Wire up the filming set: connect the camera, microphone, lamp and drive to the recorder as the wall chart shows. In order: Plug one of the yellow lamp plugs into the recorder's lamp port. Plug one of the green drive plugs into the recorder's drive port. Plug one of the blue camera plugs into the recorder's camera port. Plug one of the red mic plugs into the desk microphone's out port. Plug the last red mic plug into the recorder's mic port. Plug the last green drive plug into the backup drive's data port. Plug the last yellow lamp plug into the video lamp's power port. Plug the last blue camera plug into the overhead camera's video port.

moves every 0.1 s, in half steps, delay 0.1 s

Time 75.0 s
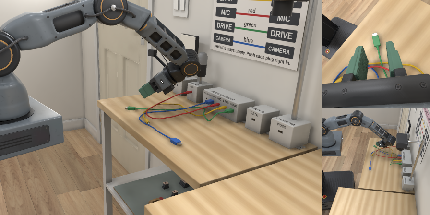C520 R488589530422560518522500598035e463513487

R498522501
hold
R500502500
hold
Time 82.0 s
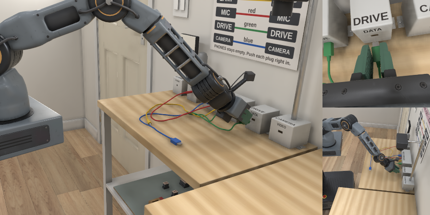C520 R570593484569560540550500414016e470508458

R503500501
R506500504500502500500
R509500505
R509500507498504501500
R509500507
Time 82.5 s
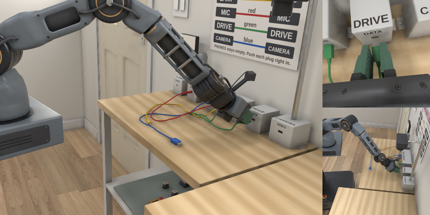C520 R571593485569560540550500413016e470509459

R509500507
R510500504
R510500504
R511500506
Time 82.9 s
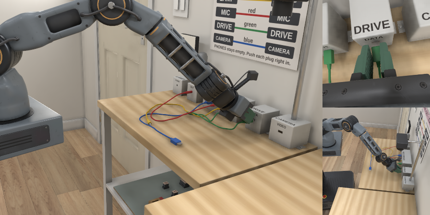C520 R573593486570561538548500413016e471510460

R512500508
R515500509
R517500510501500497500
R517500510
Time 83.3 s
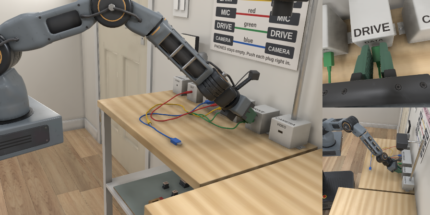C520 R574593487569561538548500412016e471512460

hold
hold
hold
R505500502
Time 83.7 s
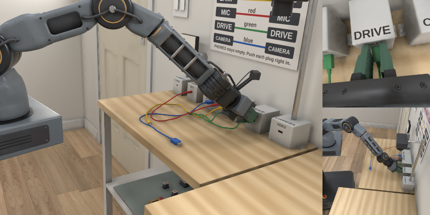C520 R574593487569561538548500412016e471512461

R499500498
R497500499
hold
hold
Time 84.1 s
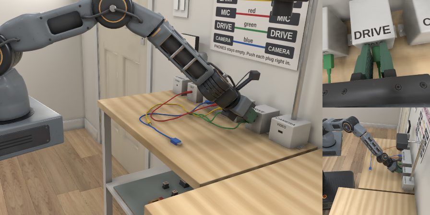C520 R574593487570560538548500412016e471512460

R498500501500500500510
R497500499500500500509
hold
hold
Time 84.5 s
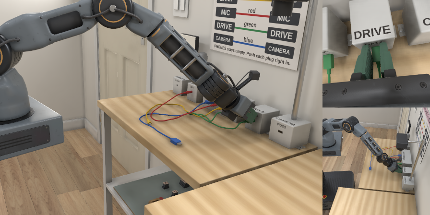C520 R574593487570560538548500412017e471512461

R500498500
hold
hold
hold
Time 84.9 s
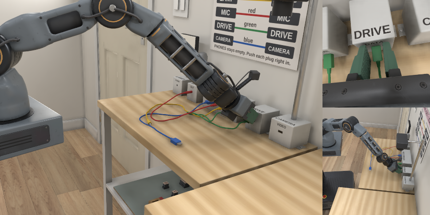C520 R574593487570560538548500412025e471512460

R497494499
R492486497501500502504
R476470495502504504500
R460458497501512508500
R451464503502522514500
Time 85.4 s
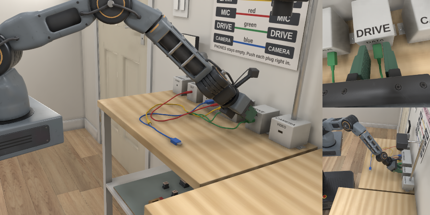C520 R572590486570561538547501412025e470508460

R449480508503528518500
R451494512503532518500
R450498514502534516500
R450500516502536516500
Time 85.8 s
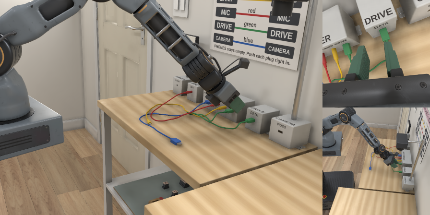C520 R562584488569568526529507405029e463496463

R450502516502536516500
R448504515502536514500
R446504516501536513500
R449502517500536511500
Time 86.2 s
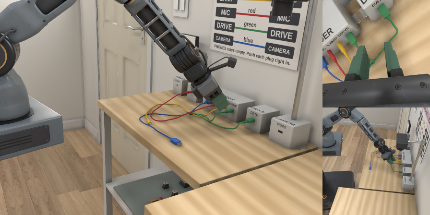C520 R551584491565575510502511401029e457490469

R448504515498536510500
R448502515497538508500
R446502516499538507500
R447500518498538505500
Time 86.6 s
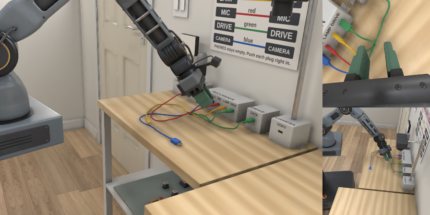C520 R540585494560580492474509404029e452487474

R447502518496538506500
R447502518495536504500
R444500517494536502500
R444500517494538500500
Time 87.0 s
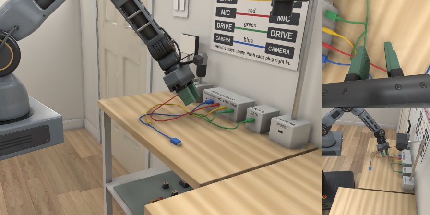C520 R529585498553581474449506415029e448486480

R445500518493538499500
R447500518492538497500
R447500518490536498500
R444500517490536496500
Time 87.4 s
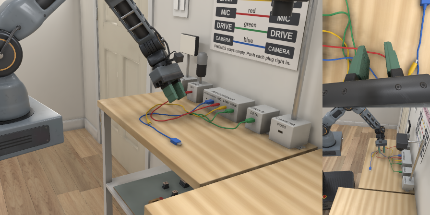C520 R517584502544579457427503432029e445487487

R444500517489536494500
R444500517488536492500
R447502518486534493500
R444510517484532493500
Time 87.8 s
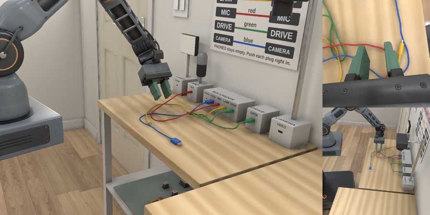C520 R505584506534573440411503454029e442490493

R444520512482530494500
R460532502482524499500
R478542494486516502500
R492534492
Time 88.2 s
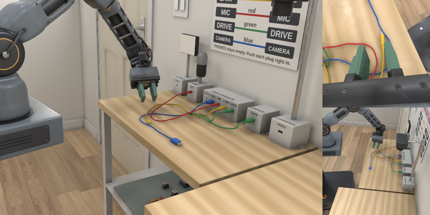C520 R494588508522563425404502473029e442497501

R498520494498502501500
hold
hold
hold
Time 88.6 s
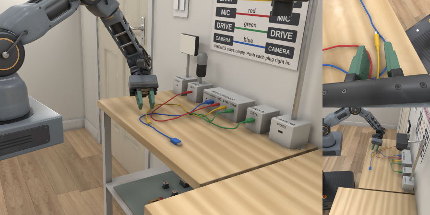C520 R492593507519560423403500477029e444501503

hold
R506508482500500500487
R510518466500502500500
R512528461
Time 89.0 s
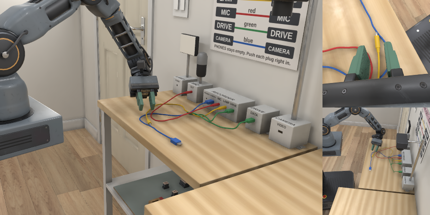C520 R493594505519561423403500477029e444501502

R510534466500502500500
R505530476
R502518488
R501506497
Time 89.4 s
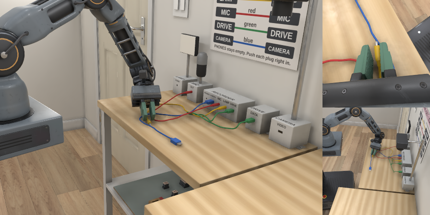C520 R495601498517560422402500478016e448503500

R500502500
hold
R500500500500500500484
hold
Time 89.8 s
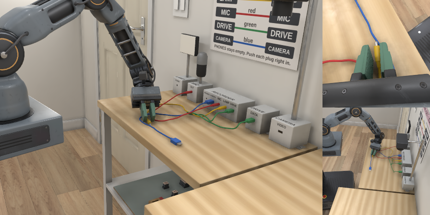C520 R495601498518560422402500478016e448504501

hold
hold
hold
hold
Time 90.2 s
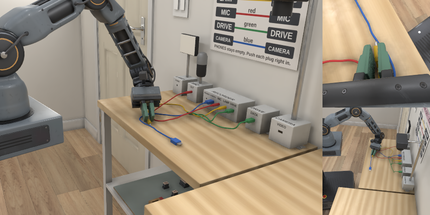C520 R495601498518560422402500478010e448504501

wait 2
R501494502
R500484506500498500500
R502462516500492500500
R504446524500484500500
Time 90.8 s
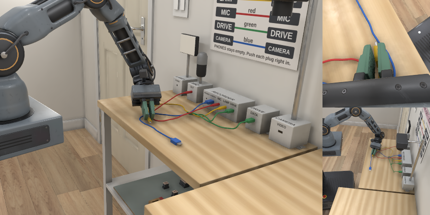C520 R495599499519561423403500477010e448503500

R506448534500474500500
R508460540500466500500
R508474546500462500500
R509482548500462500500
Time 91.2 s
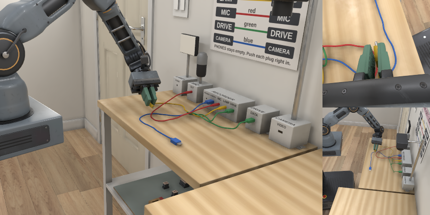C520 R497589507534561428410500457010e442496500

R509488553500462500500
R509492554500462500500
R509496554499462498500
R509498553500462500500
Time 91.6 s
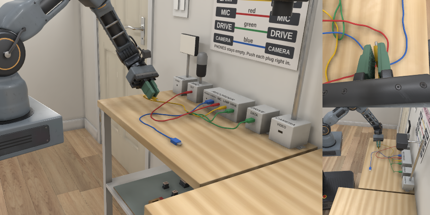C520 R499586518553560440425500434010e437494502

R509500553500462500500
R508500555500460500500
R508500555502460499500
R508500555502462499500
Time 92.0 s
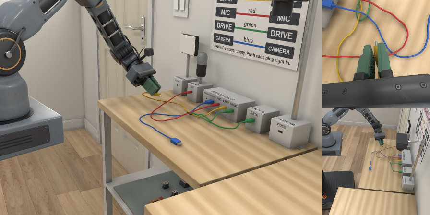C520 R501586530568560458447499415010e434493504

R508500555500462500500
R506500556500462500500
R506498556500462500500
R506498556502462499500
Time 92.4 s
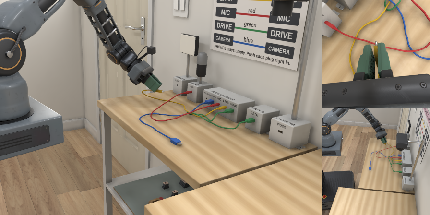C520 R502586542577560478473500404010e432493505

R506500556502462499500
R506500556500462500500
R506500556500462500500
R503500555500462500500
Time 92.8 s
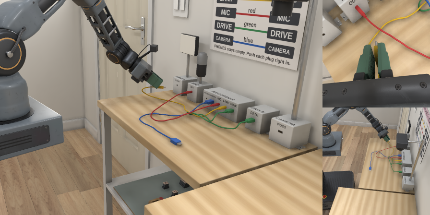C520 R504586554580560500501500400010e432494505

R503500555500462500500
R506502556500462500500
R508504555503460501500
R511506554503462501500
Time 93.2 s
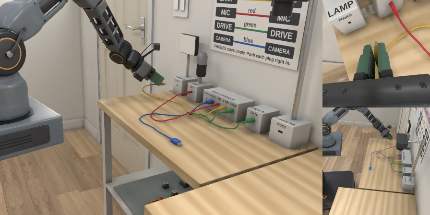C520 R505587566576560522529499404010e433495506

R522516554500468500500
R533528554500474500500
R536526541502484499500
R533518523
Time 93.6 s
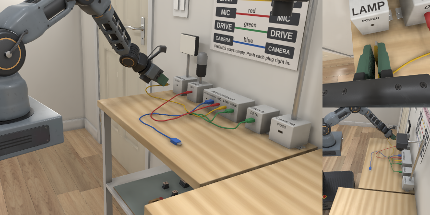C520 R510591578569561539549500413010e438501507

R522510512
R511504506
R505500502500500500500
hold
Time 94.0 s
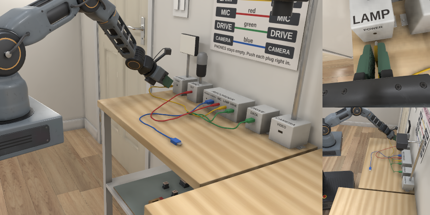C520 R514593580569560540550500413010e440507509

hold
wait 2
R503500503
R506500504500498500500
R509500505
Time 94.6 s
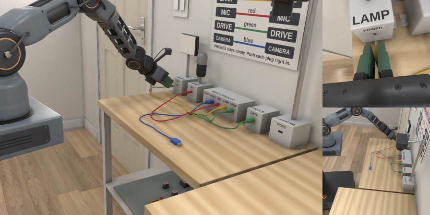C520 R514593580569560540550500413010e441507509

R510498504500498500500
R509498505500498500500
R509500505
R509500505
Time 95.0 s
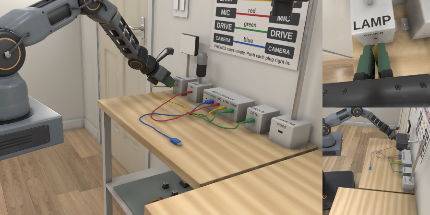C520 R516593581568560541551500414010e442508509

R509500505
R509500505
R511500506
R512500508
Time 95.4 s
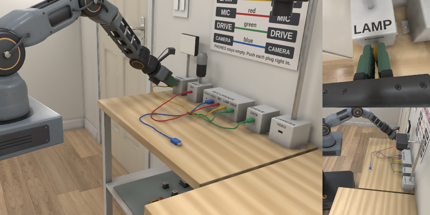C520 R517593582568561541552500414010e442510509

R512500508
R515500509
R517500510
hold
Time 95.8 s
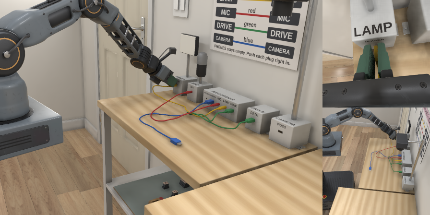C520 R518593583568561541552500414010e443511509

R509500507
hold
hold
R503500503
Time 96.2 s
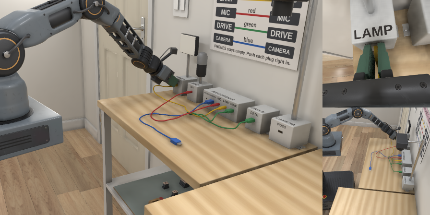C520 R519593583568561541552500414010e443512509

R497500499
hold
hold
hold
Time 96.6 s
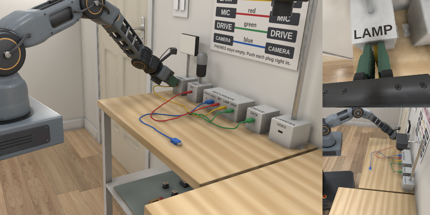C520 R519593583568560541552500414010e443511509

R499500498500500500510
hold
R497500499
hold
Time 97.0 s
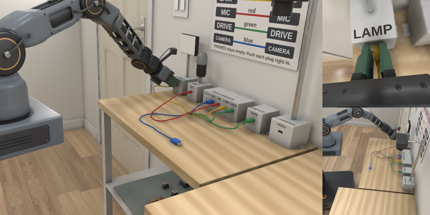C520 R519593583568560541552500414019e443511509

hold
hold
R497490497
R492478490500502500518
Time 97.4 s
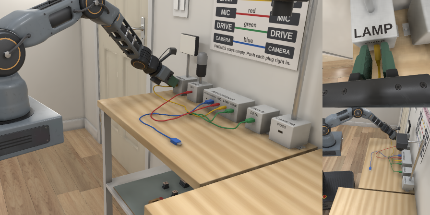C520 R519593583568560541552500414020e443511509

R484462467500506500500
R481454443500512500500
R485464422500524500500
R492482408500534500500
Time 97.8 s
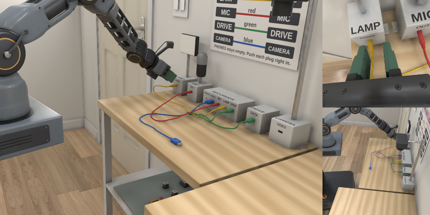C520 R515584575571560537546500411030e440501506

R497496404498538501500
R497500404498540501500
R498502406500540500500
R498502406500540500500
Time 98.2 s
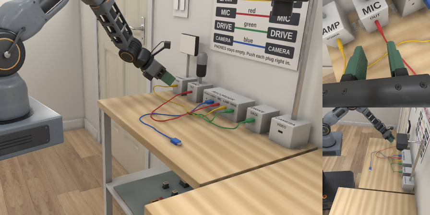C520 R514583555578560516520500402038e437493501

R499502403498540501500
R497500404498540501500
R495502405500540500500
R495502405500540500500
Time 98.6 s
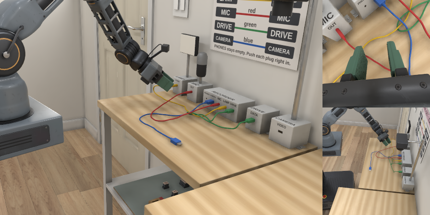C520 R513583535579560494492500400038e437489497

R495502405498540501500
R495500405498540501500
R495500405500540500500
R495500405500540500500
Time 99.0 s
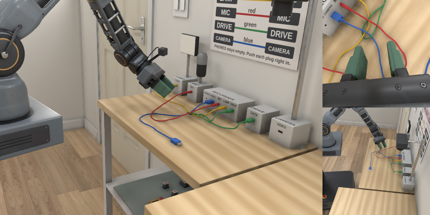C520 R512583515574561472464500407038e438486493

R494502407500540500500
R492502406498538501500
R492500408498538501500
R492502408498540501500
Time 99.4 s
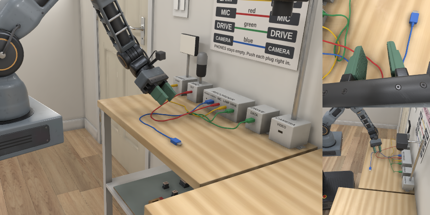C520 R510583495564561452440500420038e440484488

R494508407500540500500
R495518409499536498500
R500532426500526500500
R505544448498514501500
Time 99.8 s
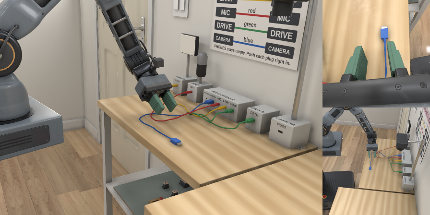C520 R509586476549560437420500439038e444484483

R506538472498506501500
R504524488
R501510497
hold
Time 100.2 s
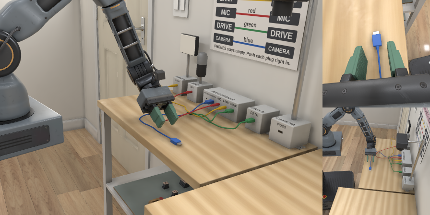C520 R510593470545560434418500443038e450489482

hold
hold
R512508487500502500497
R521518472
R525528466500502500500
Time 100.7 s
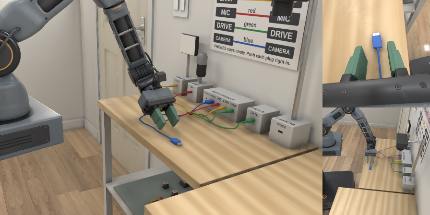C520 R511594468545560434417500444037e451490482

R523534471500502500500
R514528481
R507518491
hold
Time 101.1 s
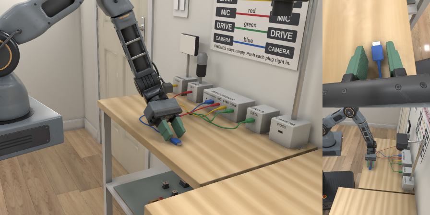C520 R515600463544560433417499445035e456495479

R500502500
R500500500502500499465
hold
hold
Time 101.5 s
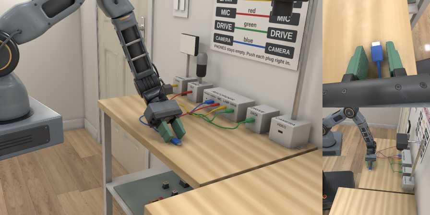C520 R515601463544560434417500445035e457495479

hold
hold
hold
hold
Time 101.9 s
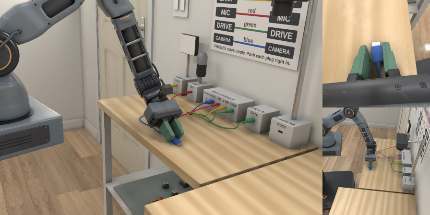C520 R515601463544560434417500445020e457495479

hold
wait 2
R502492499
R506482500
R516464498504494500500
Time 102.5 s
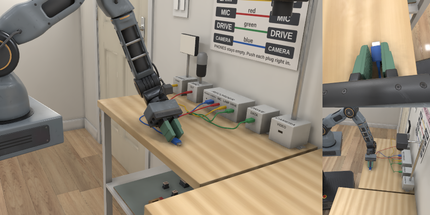C520 R515600463544560434417500445019e457495479

R526448496512488502500
R536448494515478505500
R545462494516472508500
R552476494515468511500
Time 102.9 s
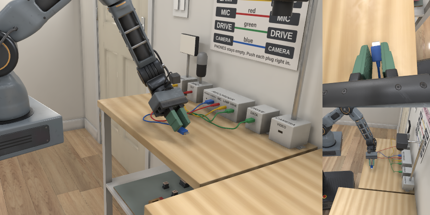C520 R520591462549565442422503437019e452487474

R554484495515466509500
R556490494511464506500
R556496494509464507500
R556498494509462505500
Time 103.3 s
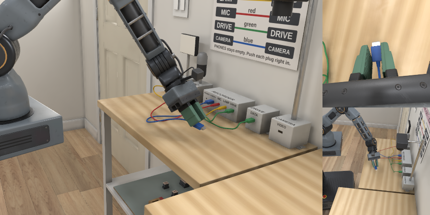C520 R532587461556574462440505421019e452484466

R556498494508462503500
R553500493507462501500
R553500493504462498500
R552500494503462497500
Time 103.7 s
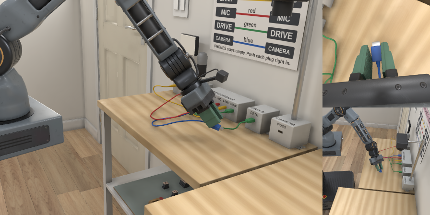C520 R544587459561577483464509407019e455486460

R550498497503464497500
R550498497502464495500
R552496496501462493500
R550498495500462489500
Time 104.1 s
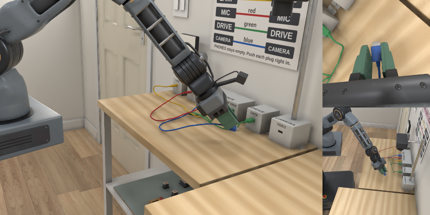C520 R555587458565576502491511401019e460491455

R548498495499464487500
R549498497499464487500
R547500498497464486500
R543502500496466484500
